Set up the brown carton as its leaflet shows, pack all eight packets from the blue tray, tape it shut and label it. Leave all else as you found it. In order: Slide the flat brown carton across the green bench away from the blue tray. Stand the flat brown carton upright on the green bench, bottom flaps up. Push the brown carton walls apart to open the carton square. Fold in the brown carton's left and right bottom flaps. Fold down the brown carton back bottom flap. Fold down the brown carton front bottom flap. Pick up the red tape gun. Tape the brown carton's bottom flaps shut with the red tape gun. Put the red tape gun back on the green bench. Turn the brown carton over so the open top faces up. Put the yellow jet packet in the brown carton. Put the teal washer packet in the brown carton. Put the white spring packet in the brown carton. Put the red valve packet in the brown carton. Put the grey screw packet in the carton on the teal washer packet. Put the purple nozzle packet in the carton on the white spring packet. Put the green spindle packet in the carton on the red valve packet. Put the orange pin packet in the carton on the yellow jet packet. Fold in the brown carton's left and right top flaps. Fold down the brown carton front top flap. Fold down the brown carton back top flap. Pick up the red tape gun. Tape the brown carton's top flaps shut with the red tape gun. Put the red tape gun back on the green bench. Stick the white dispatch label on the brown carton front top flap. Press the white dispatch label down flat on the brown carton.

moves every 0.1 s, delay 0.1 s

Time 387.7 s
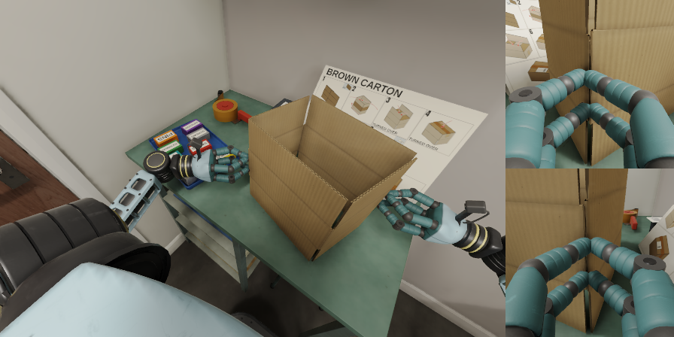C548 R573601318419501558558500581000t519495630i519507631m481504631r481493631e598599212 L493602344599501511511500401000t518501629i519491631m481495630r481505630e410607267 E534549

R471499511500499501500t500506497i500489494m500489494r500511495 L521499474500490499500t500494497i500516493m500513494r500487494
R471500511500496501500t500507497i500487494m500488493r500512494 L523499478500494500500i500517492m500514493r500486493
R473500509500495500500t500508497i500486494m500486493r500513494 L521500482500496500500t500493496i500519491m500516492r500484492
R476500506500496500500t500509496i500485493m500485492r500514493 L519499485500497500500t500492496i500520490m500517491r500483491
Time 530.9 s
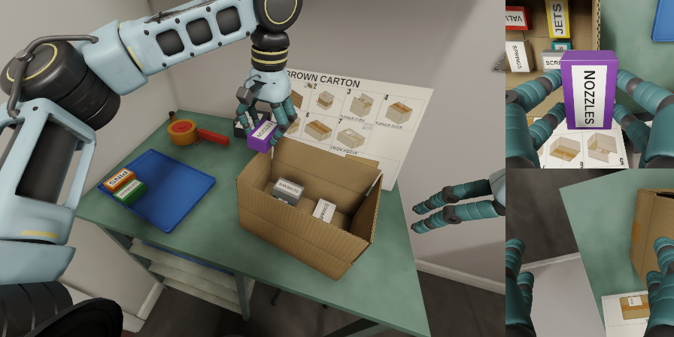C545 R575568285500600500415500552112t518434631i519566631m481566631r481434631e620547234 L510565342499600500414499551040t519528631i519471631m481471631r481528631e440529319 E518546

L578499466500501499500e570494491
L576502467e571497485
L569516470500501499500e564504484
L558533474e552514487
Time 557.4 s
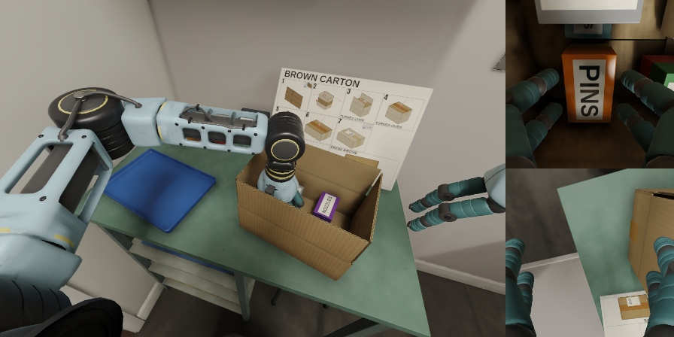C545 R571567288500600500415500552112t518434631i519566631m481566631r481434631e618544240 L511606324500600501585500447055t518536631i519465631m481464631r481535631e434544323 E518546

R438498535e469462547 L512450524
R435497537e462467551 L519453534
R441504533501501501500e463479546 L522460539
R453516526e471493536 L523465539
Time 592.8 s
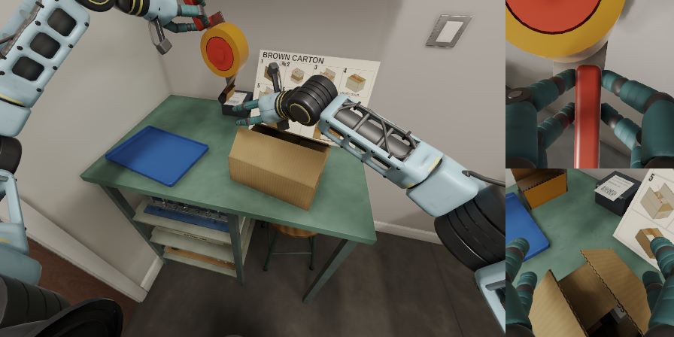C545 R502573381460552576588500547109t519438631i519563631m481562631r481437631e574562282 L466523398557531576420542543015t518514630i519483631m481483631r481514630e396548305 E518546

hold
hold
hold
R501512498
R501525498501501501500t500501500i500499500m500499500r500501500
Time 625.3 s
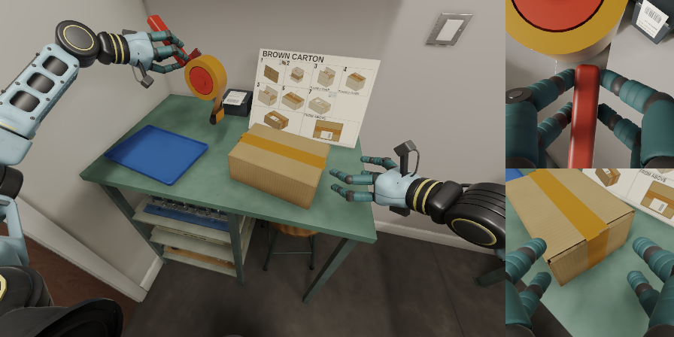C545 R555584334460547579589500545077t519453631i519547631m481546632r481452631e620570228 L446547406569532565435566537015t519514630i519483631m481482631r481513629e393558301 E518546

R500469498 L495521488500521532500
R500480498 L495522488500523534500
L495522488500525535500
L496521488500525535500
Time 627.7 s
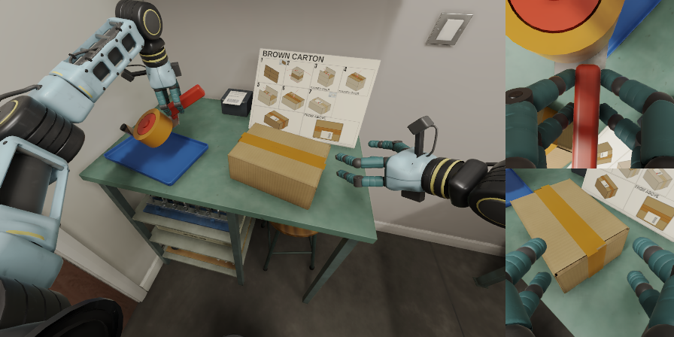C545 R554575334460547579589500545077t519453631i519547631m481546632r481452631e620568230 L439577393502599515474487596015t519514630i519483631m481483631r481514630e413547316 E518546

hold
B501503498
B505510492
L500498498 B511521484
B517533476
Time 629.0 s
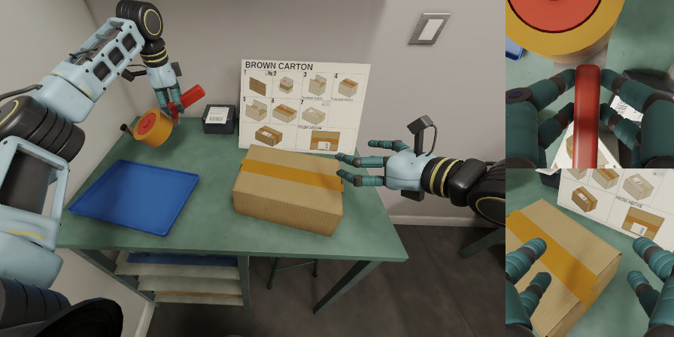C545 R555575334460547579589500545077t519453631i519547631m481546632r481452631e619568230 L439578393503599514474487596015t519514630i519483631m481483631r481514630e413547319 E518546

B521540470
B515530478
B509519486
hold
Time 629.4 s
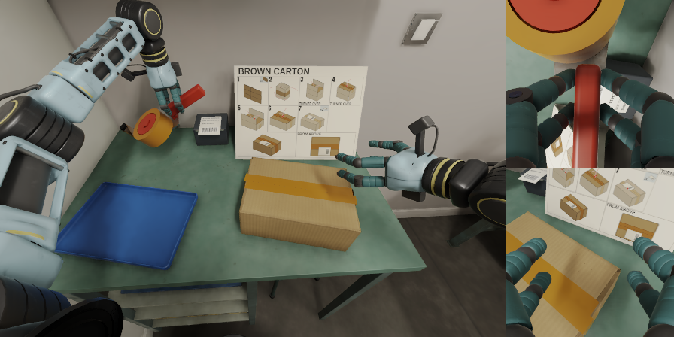C545 R555575333460547579589500545077t519453631i519547631m481546632r481452631e621568228 L440578393503599514474487596015t519514630i519483631m481483631r481514630e414547316 E518546

Li499546460m499546463r499460472
hold
hold
hold
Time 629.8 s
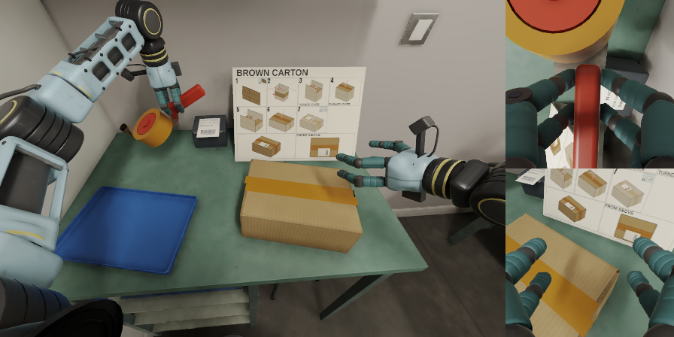C545 R555575334460547579589500545077t519453631i519547631m481546632r481452631e620568230 L439577393502599515474486596015t519514631i519483631m481483631r481514630e413547317 E518546

hold
hold
hold
hold
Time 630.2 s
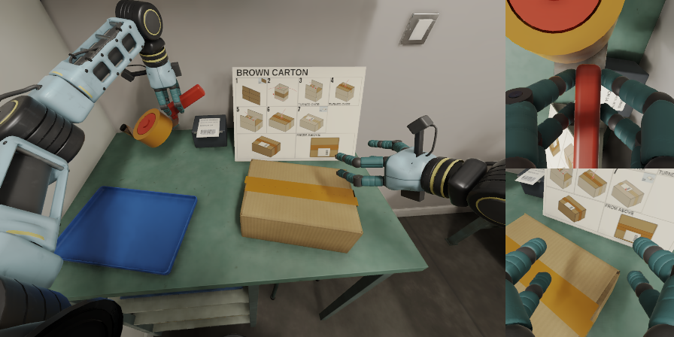C545 R554575334460547579589500545077t519453631i519547631m481546632r481452631e620568230 L439577393503599515474487596015t519514631i519483631m481483631r481514630e413547316 E518546

hold
hold
L491508496497505508500
L481519493495510516500
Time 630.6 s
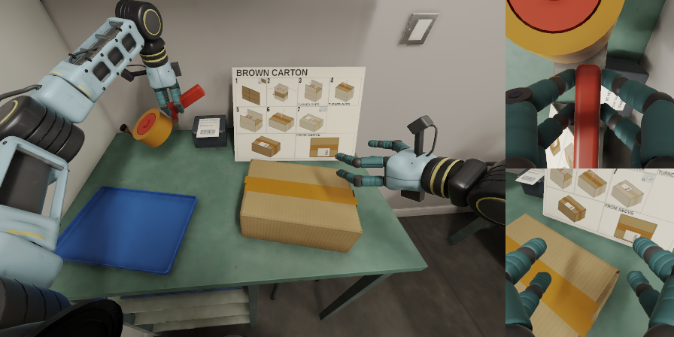C545 R554575334460547579589500545077t519453631i519547631m481546632r481452631e620568230 L439577393502599515474487596015t519514631i519483631m481483631r481514630e413547316 E518546

L469531490491515525500
L461539488489518530500
L460545488487518530500
L463548489488515526500
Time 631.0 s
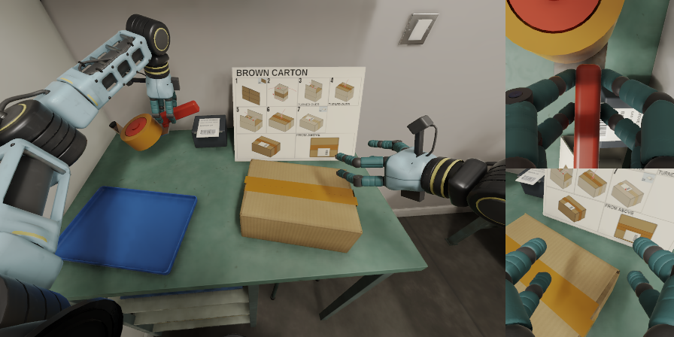C545 R554575334460547579589500545077t519453631i519547631m481546632r481452631e620568230 L429588391479597507493491599015t519514631i519483631m481483631r481514630e413551316 E518546

L475552492491510518500
L486553494
L495549496
L499540497499501502500
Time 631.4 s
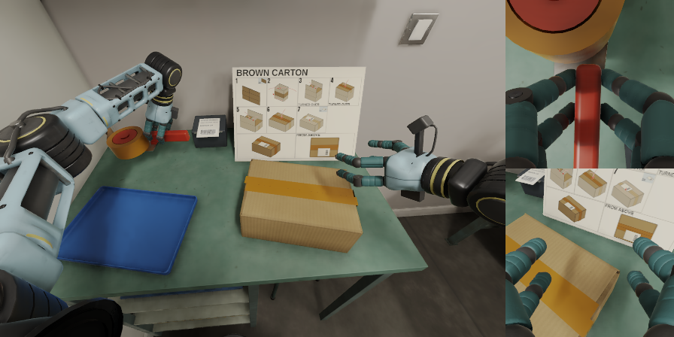C545 R554575334460547579589500545077t519453631i519547631m481546632r481452631e620568230 L420605389461592501506501600015t519514631i519484631m481483631r481514630e413557316 E518546

L500530498
L501522498
L501513498
hold
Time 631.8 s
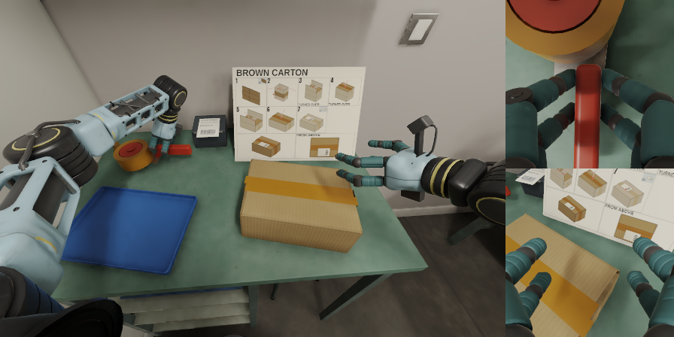C545 R554575334460547579589500545077t519453631i519547631m481546632r481452631e620568230 L420616388461592501506502600015t519514631i519484631m481483631r481514630e413560316 E518546

hold
Lt500471484i499545460m499545464r499459471
L500499499500500500500
hold
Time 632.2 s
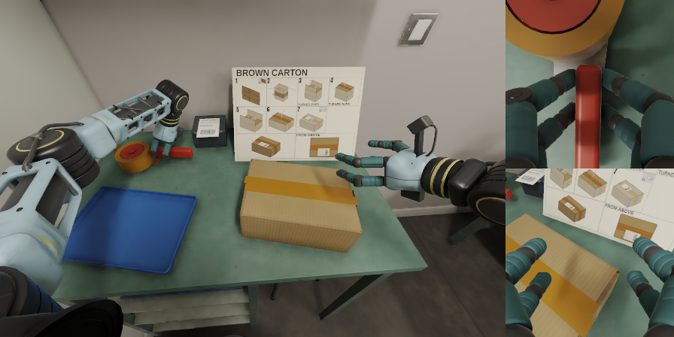C545 R554575334460547579589500545077t519453631i519547631m481546632r481452631e620568230 L420617388460592501506501600015t519515631i519484631m481484631r481515630e414561316 E518546

L500500498t500484493i500528484m500527486r499476488
L500499498500500499500t501500500i500500501m500499500r500500499
Lt500502500i500498500m500498500r500502500
Lt500504500i500497500m500496500r500504500
L500499499500500500500t499511500i500491499m500491500r500510500
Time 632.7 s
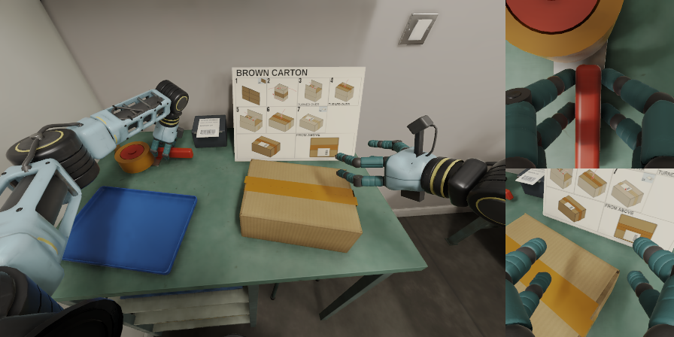C545 R554575334460547579589500545077t519453631i519547631m481546632r481452631e620568230 L420617388461592501506501600020t519517631i519481631m481481631r481517631e413561316 E518546

Lt499518499i500485499m500485499r500516500
Lt500513500i500489500m500489500r500512500
Lt500505500m500494500r500507500
L500499498
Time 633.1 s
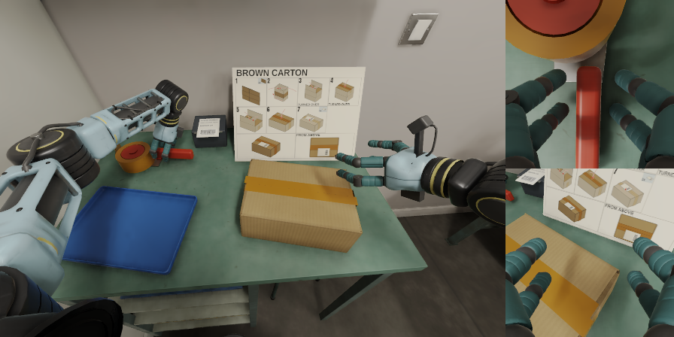C545 R554575334460547579589500545077t519453631i519547631m481546632r481452631e620568230 L420617389461592501506501600048t519533631i519469631m481469631r481531631e413561316 E518546

hold
hold
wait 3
L499499499
L499500500
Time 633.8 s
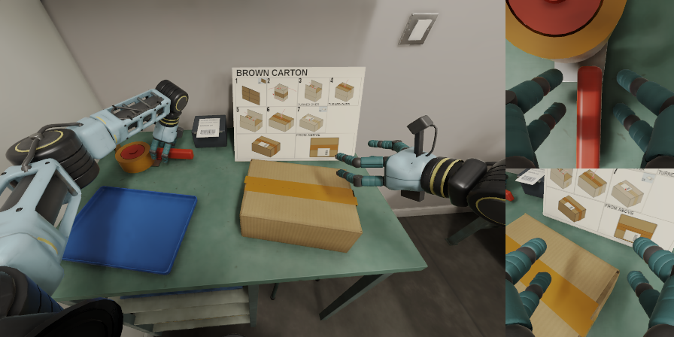C545 R554575334460547579589500545077t519453631i519547631m481546632r481452631e620568230 L420617388461592501506501600047t519532631i519468631m481468631r481532631e413561316 E518546

hold
hold
hold
hold
R501498499500496495500t500504500i500495500m500496500r500506501 L507482498
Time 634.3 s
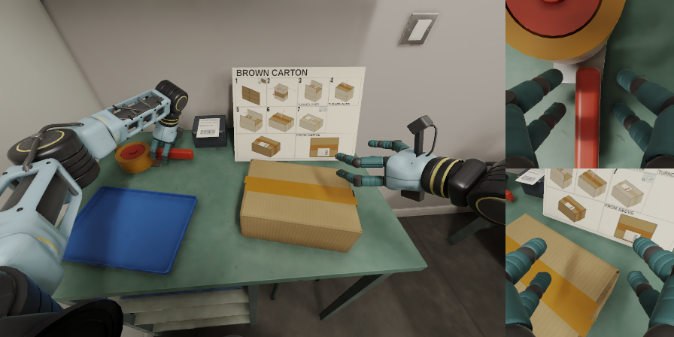C545 R554575334460547579589500545077t519453631i519547631m481546632r481452631e620568230 L420617389461592501506501600047t519532631i519468631m481468631r481532631e414561316 E518546

R502498500499491490500 L514465498e505485504
R504497501499486484500t500504500 L520446498
R505496501498482480500t500504500i500495500m500496500r500504500 L521436498
R505496501498479477500t500505500i500495500r500504500 L518430498
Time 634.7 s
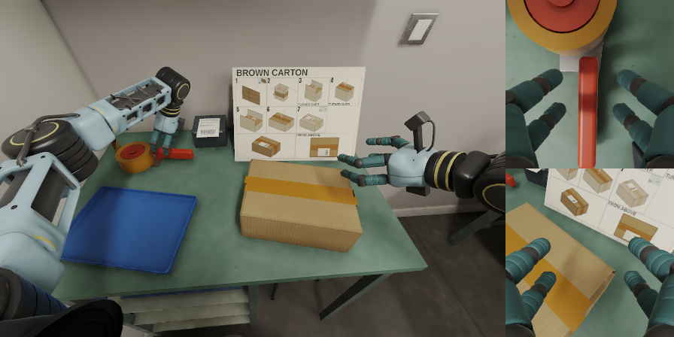C545 R555574334458554573582488556067t519458631i519542631m481543632r481458632e620566233 L425604389461592502506501600047t519532631i519468631m481468631r481532631e415555317 E518546

R504496501498477477500i500495500m500496500r500504500 L515433498502499500500t500495500i500505500m500505500r500495500
R504496501498476477500t500505500i500495500m500496500r500504500 L514453497510493497500
R504496501499476478500t500505500i500495500m500496500r500504500 L515477496520486494500t500495500i500505500m500505500
R504495502499475478500t500505500i500495500m500496500r500505500 L516495495527479490500t500495500i500505500m500505500r500496500
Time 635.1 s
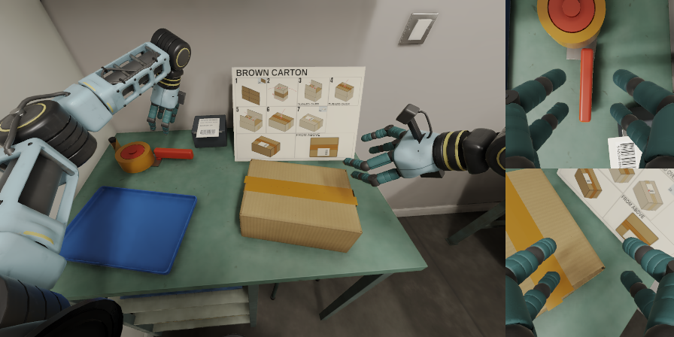C545 R557574335456567560559471576056t519464631i519536631m481538632r481462631e618564240 L430586388463592508500491600039t519527631i519472631m481472631r481528631e414550317 E518546

R504496502499475478500t500505500i500495500m500496500r500505500 L516503495530476486500i500505500m500505500r500496500
R504496502499474479500t500505500i500495500m500495500r500505500 L516505495529474481500t500496499i500507499m500507499r500493499e468509482
R504496502499474480500t500505500i500495500m500495500r500505500 L516505496528474478500t500487496i500520493m500520493r500480494
R504496501499474480500t500505500i500495500m500495500r500505500 L515505496525474475500t500496499i500506498m500506498r500495499
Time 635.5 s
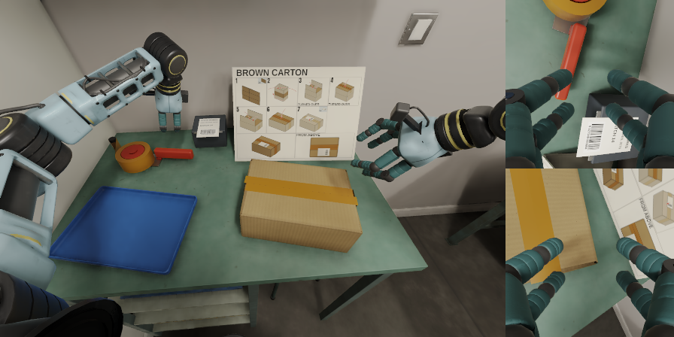C545 R558573335457578546527462589044t519470631i519531631m481533632r481468632e615561248 L436588388474592530469462587022t519520630i519482630m481481630r481519630e404553311 E518546

R504496501499473481500t500505500i500495500m500495500r500506500 L515504496522474473500t500503501i500495501m500495501r500504501
R504497501499473481500t500506500i500495500m500494500r500506500 L514504496520473471500r500509503
R504496502499473482500t500506500i500494500m500494500r500506500 L513504496518473469500
R504496502499472483500t500506500i500494500m500494500r500506500 L512504497516473468500i500497501m500497501
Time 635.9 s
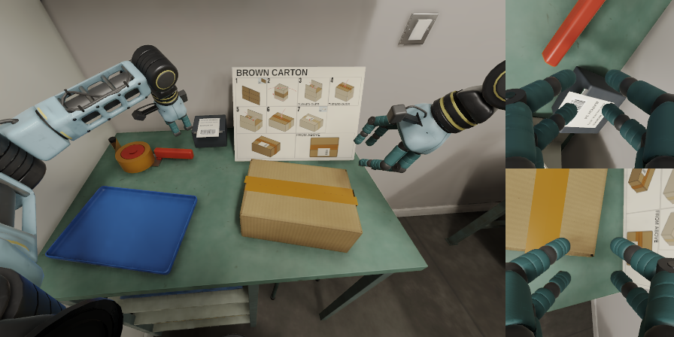C545 R560572336463587533490461592031t519477631i519525631m481527632r481474632e611557256 L441589387490588547434459562028t519522631i519478630m481478630r481522631e396555305 E518546

R504496502498472483500t500506500i500494500m500493500r500506500 L512504497515473468500
R504497501498471484500t500506500i500494500m500494500r500506500 L512504497513473468500
R504497501498471484500t500506500i500494500m500493500r500506500e484483519 L512504497512473467500
R504497501498471484500t500506500i500494500m500493500r500506500 L512504496510473467500
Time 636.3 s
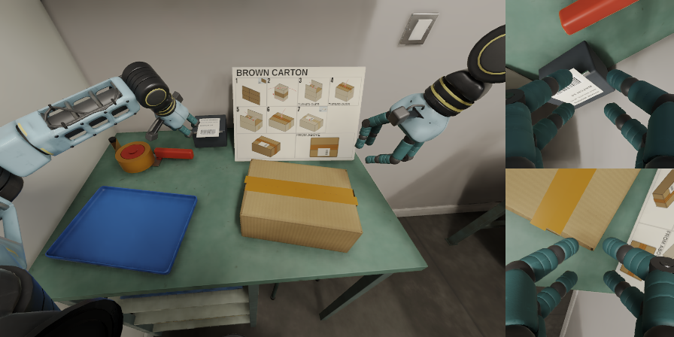C545 R561571336471594520455468583017t519484631i519518631m481520632r481481632e606553263 L445591387504580560407480533029t519523631i519477631m481477631r481523631e390557299 E518546

R504496502498471485500t500505500i500494500m500493500r500506500 L511504496509473466500
R504496502498471486500i500494500m500493500r500506500 L511504496508473466500
R504496501498470487500t500502499i500497499m500496499r500503499e484482514 L511503497508472466500
R505496501498470487500t500506497i500491496m500491496r500509496e486479510 L512503497507472466500
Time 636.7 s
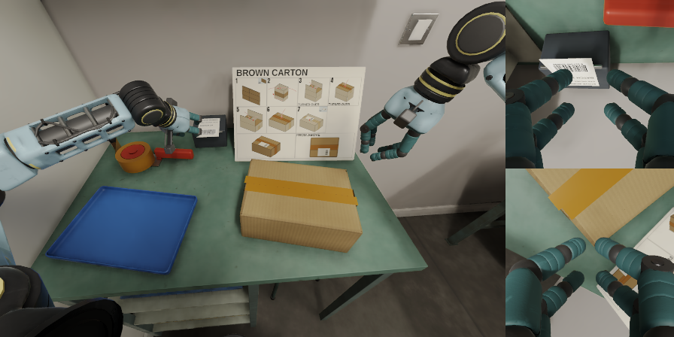C545 R563570337481598509426480564006t519489631i519511631m481512632r481488631e601548268 L449592387512570570401515502030t519523631i519477631m481477631r481523631e387558295 E518546

R505496501498470487500t500501500i500499500m500498500r500502500e486477509 L513503497507472466500
R505497501498470488500t500499501i500500501e486477508 L512504497507472466500
R505497501498471489500e487479506 L512504497507472466500
R504497501498474491500e488481505 L512504497507472467500
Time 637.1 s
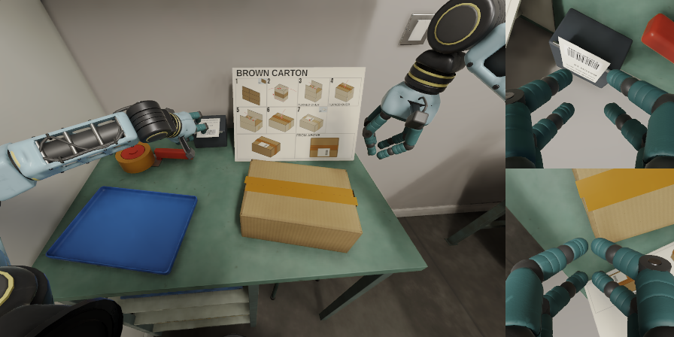C545 R565570338493600502407493535003t519490631i519510631m481510631r481490631e597540270 L453593386513559579418551475030t519523631i519477631m481477631r481523631e386559294 E518546

R504497500498479492500e490485503 L512503497507472467500
R503497500499487495500 L512503497507471467500
L513503497507471467500
L513503497508471467500e516517515
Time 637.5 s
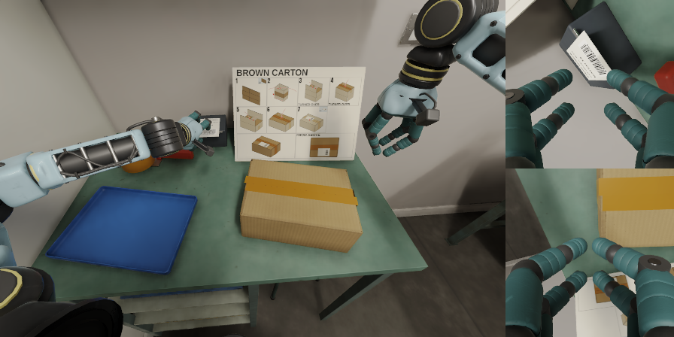C545 R566569338500600500401500517004t519490631i519510631m481511632r481489631e595536271 L456594386506550587453578459030t519523631i519477631m481477631r481523631e389564296 E518546

R501500498 L513503498508471468500e519520516
L511502498508474471500e521519516
L509502498507478476500
L506501498504485485500
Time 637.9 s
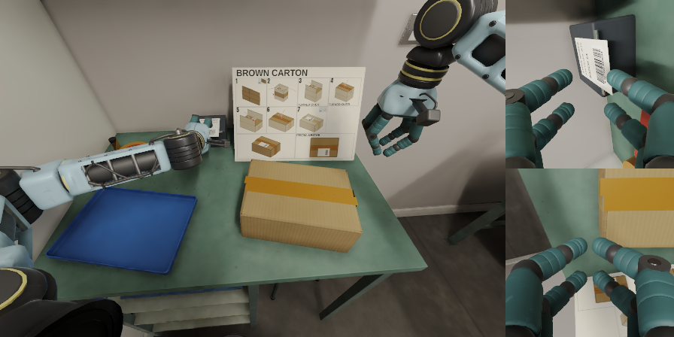C545 R566569338500600500401500517004t519490631i519510631m481511632r481489631e595536271 L460596386495542591495591458030t519523631i519477631m481477631r481523631e394570300 E518546

L504500498502492492500
hold
hold
L500499499
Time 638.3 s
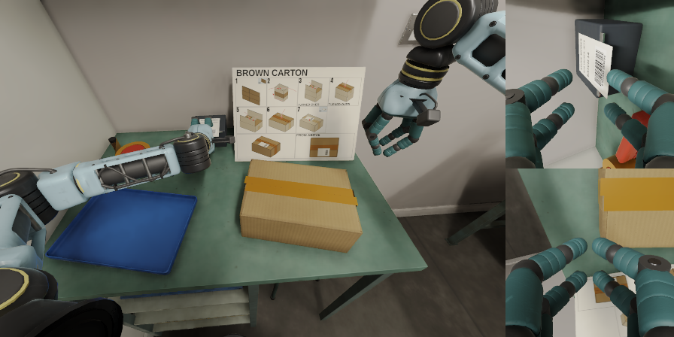C545 R566569338500600500401500517004t519490631i519510631m481511632r481489631e595536271 L460596386491541591504591459030t519523631i519477631m481477631r481523631e396572302 E518546

hold
L499506502506501501500
L497519506515501502500
L496529511522501502500
L496531516523502502500
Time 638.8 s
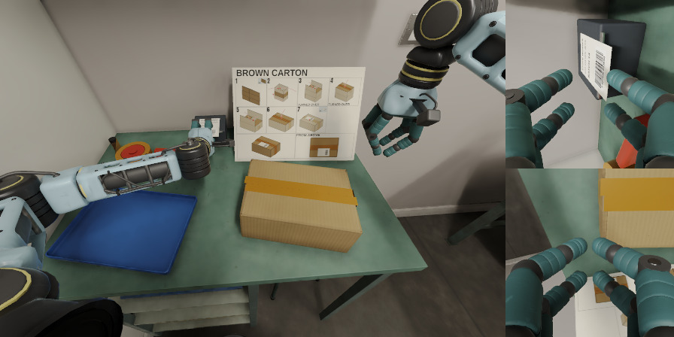C545 R566569338500600500401500517004t519490631i519510631m481511632r481489631e595536271 L459600388491530595503596471030t519523631i519477631m481477631r481523631e397575301 E518546

L497525520518502502500
L498517523
L499509521t500496500i500504500m500504500r500495500
hold
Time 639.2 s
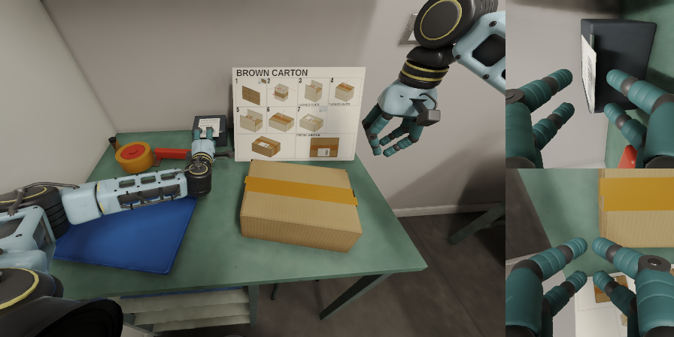C545 R566569338500600500401500517004t519490631i519510631m481511632r481489631e595536271 L459607395492514599501599486028t519522631i519478631m481477631r481522631e400580301 E518546

Lt500496500i500504500m500504500r500495500
Lt500496500i500504500m500504500r500495500
Lt500496500i500504500m500504500r500495500
Lt500496500i500504500m500504500r500495500
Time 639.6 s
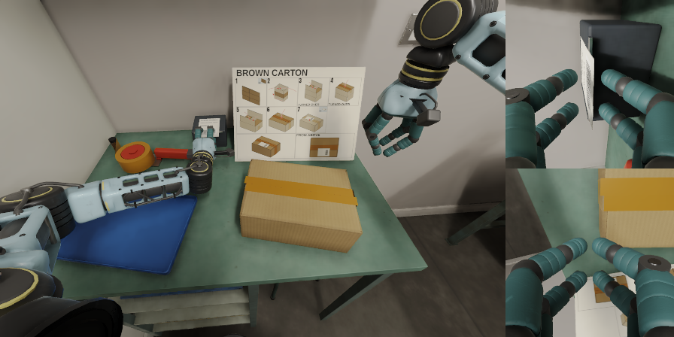C545 R566569338500600500401500517004t519490631i519510631m481511632r481489631e595536271 L459607397492514599501599486018t519516631i519483631m481482631r481516631e401580301 E518546

Lt500496500i500504500m500504500r500495500
L500499499t500496500i500504500m500504500r500495500
Lt500496500i500504500m500504500r500495500
Lt500496500i500504500m500504500r500495500
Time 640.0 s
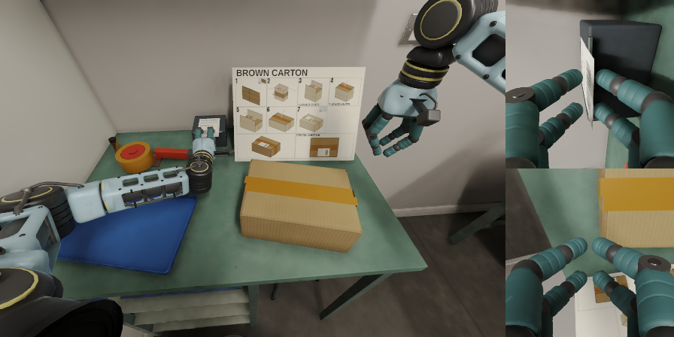C545 R566569338500600500401500517004t519490631i519510631m481511632r481489631e595536271 L458607397492514599501599486008t519512631i519487631m481487631r481510631e401580301 E518546

L500499499t500496500i500504500m500504500r500495500
Lt500496500i500504500m500504500r500496500
Lt500496500i500504500m500504500r500497500
Lt500496500i500504500m500504500
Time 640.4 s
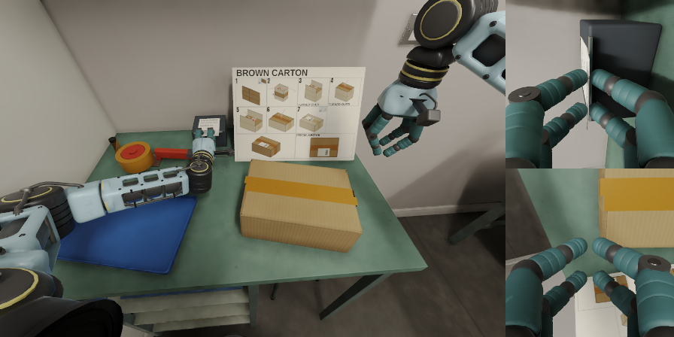C545 R566569338500600500401500517004t519490631i519510631m481511632r481489631e595536271 L458607397492514599501599486000t519507631i519491631m481491631r481506631e401580301 E518546

Lt500501500i500501499m500501499
Lt500498498i500505497m500505497r500493497
Lt500495497i500510495m500510495r500489494
Lr500490495
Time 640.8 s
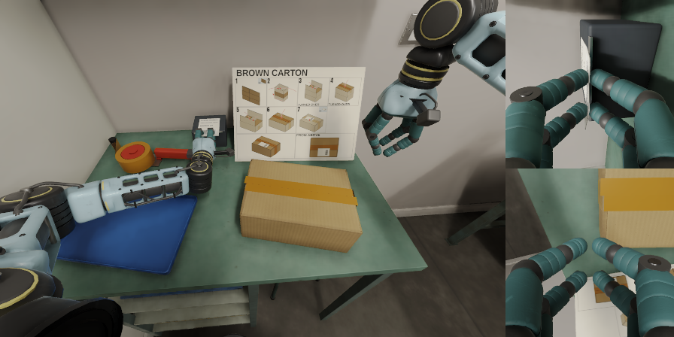C545 R566569338500600500401500517004t519490631i519510631m481511632r481489631e595536271 L458607397492514599501599486000t519506630i519492630m481491631r481505631e401580301 E518546

hold
hold
L500494499
L500489500
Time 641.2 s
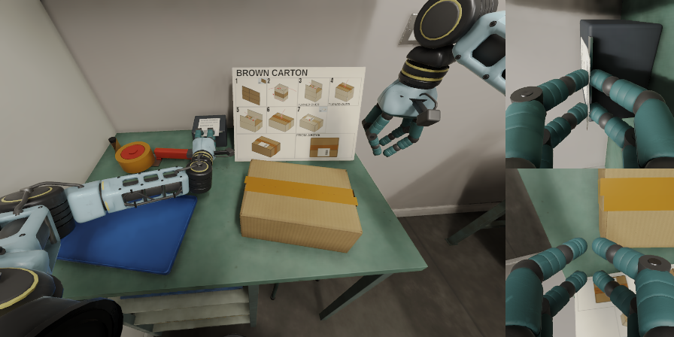C545 R566569338500600500401500517004t519490631i519510631m481511632r481489631e595536271 L458607397492514599501599486000t519506630i519493630m481492630r481505631e401580301 E518546

L500482501497500499500
L500476503493500499500
L500471505488500499500m500508497
L500466506485500499500e498478509
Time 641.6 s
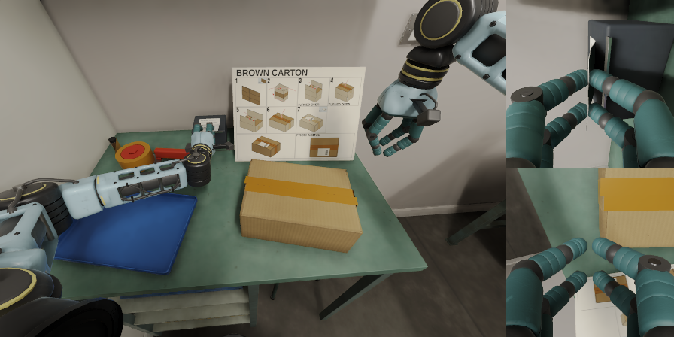C545 R566569338500600500401500517004t519490631i519510631m481511632r481489631e595536271 L458600398492521598502598480000t519506630i519493630m481492630r481504631e399577302 E518546

L500461506488500499500
L500460506
L500469504
hold
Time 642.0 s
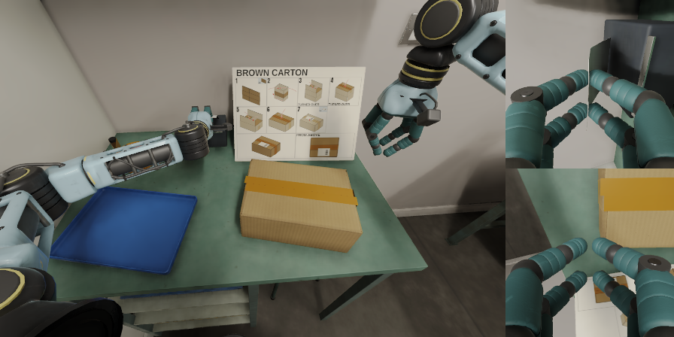C545 R566569338500600500401500517004t519490631i519510631m481511632r481489631e595536271 L458589400493531595503595469000t519506630i519493630m481492631r481504631e399571304 E518546

hold
hold
hold
R498501499500499500500 L501485488
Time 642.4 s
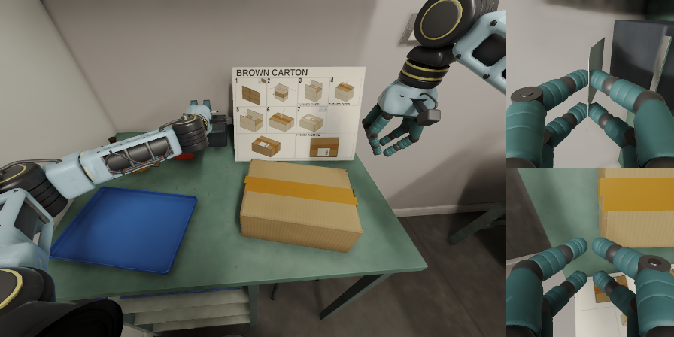C545 R566569338500600500401500517004t519490631i519510631m481511632r481489631e595536271 L458587401493531595503595469000t519506630i519493630m481492631r481504631e399570305 E518546

R495503499 L502472476
R492505500 L504466457
R490506500500499500500 L504471443
R488507500500498500500 L505480433
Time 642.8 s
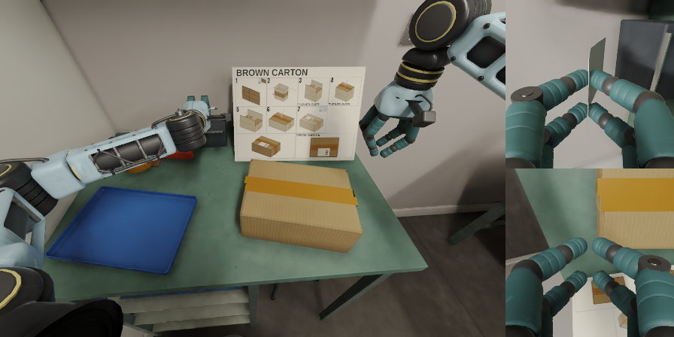C545 R564570338500600500401500516004t519490631i519510631m481511632r481489631e594537271 L459578390493531595503595469000t519506630i519493630m481492631r481504631e395567302 E518546

R486508500 L507485432498501501500
R485510501500498501500 L519481447490508504500e496488499
R484511501 L532475465481516508500e510485513
R483511502 L544470479474524510500e519486523
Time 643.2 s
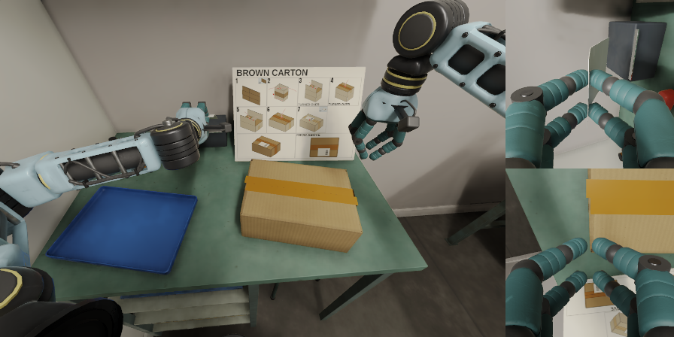C545 R559573339500600499401500514004t519490631i519510631m481511632r481489631e592538274 L464573372498538592497592462000t519506630i519493630m481492631r481504631e393564301 E518546

R483511502 L550470484471530511500
R483511502 L553474482472535508500
R483511501501501500500 L552479480475539505500
R484510500 L551485478479542501500
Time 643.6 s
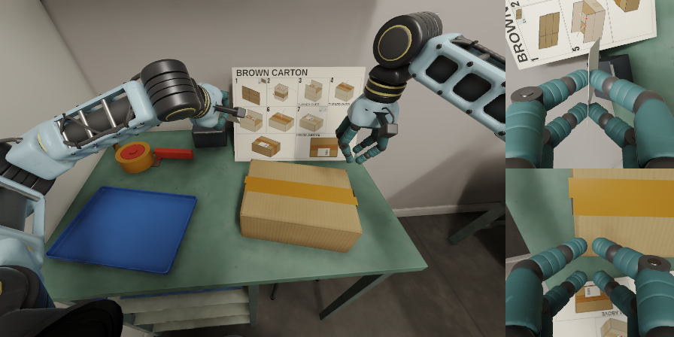C545 R553577340499600499401500514004t519490631i519510631m481511632r481489631e589540275 L480565366522566572470575441000t519506630i519493630m481492631r481505631e401560308 E518546

R485509500501502500500 L548491478483544497500
R486508500 L546497478487544493500
R488507500500502500500 L544503478491544489500
R491505500 L541509478495543484500
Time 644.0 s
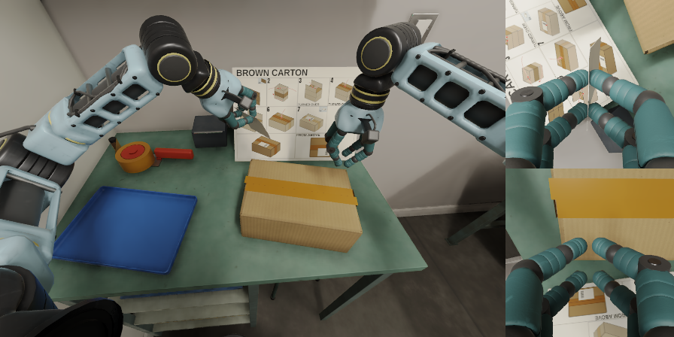C545 R548580341500600500401500516004t519490631i519510631m481511632r481489631e587541277 L496564359553574541446567450000t519506630i519493630m481492631r481504631e405561312 E518546

R493504500 L538515479499542480500
L534520480503540476500m500509496
R498501499 L531524482506537472500
L527528483509534469500
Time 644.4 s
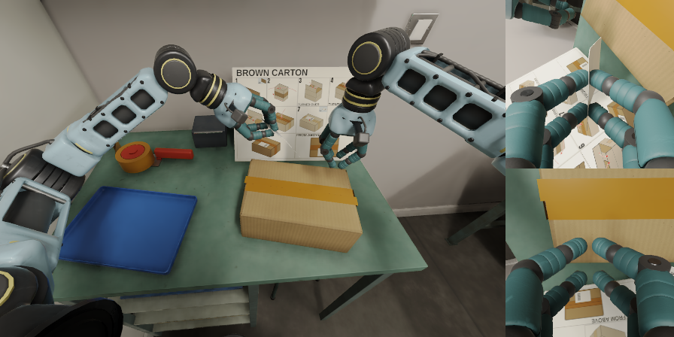C545 R546581341500600500401500517004t519490631i519510631m481511632r481489631e586542277 L509569351581558510446581476000t519506630i519493630m481492631r481504631e406571309 E518546

L524531486511530467500
L519530489511524469500
L514527491510518473500
L509518493507511482500
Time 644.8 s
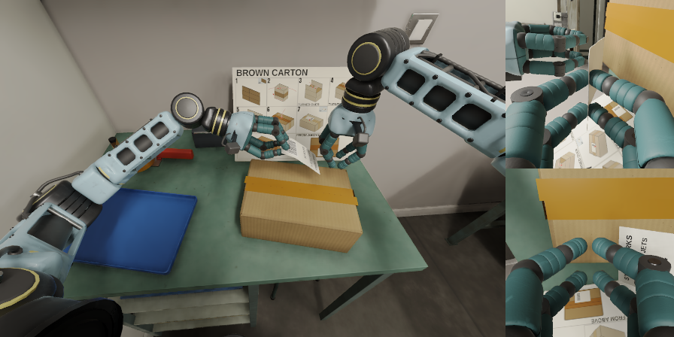C545 R546581341500600500401500517004t519490631i519510631m481511632r481489631e586542277 L516578347596527487473596498000t519506630i519493630m481492631r481505631e410587304 E518546

L505509495504506490500
hold
hold
hold
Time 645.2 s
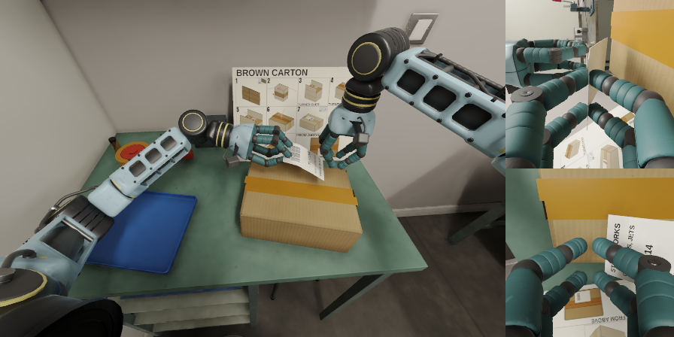C545 R546581341500600500401500517004t519490631i519510631m481511632r481489631e586542277 L517581346597518483482598503000t519506630i519493630m481492631r481505631e412591303 E518546

hold
R496502500 L499513499501500502500e499500499
R491506500 L497526500501500504500e497501497
R486511501 L495530500502500513500
R482515502 L495525500504500522500
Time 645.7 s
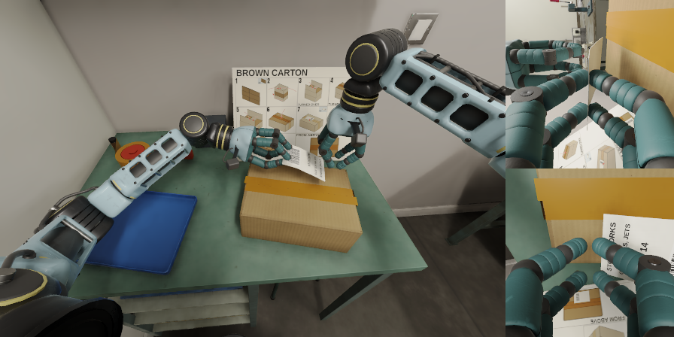C545 R545582341500600500401500517004t519490631i519510631m481511632r481489631e585542278 L516586346596521483479598504000t519506630i519493630m481492631r481505631e411591302 E518546

R480518502 L495519500505500528500
R480521502 L496516500505500529500
R481522502 L497511500504500522500
R484522501
